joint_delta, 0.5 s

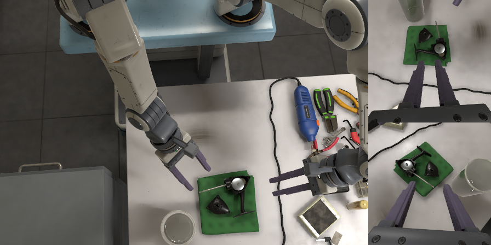R joints -23 34 130 150 25 12, 691 46 129, 46 42 -78, 68 -74 0, 54. L joints 25 48 93 42 61 43, 731 236 138, 6 -61 -79, -99 -11 0, 20. Torso joints 680. Camera 818 4 980, -30 2 -95, 8 100 0

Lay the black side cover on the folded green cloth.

R502487514496500502500 L500500501500499500500
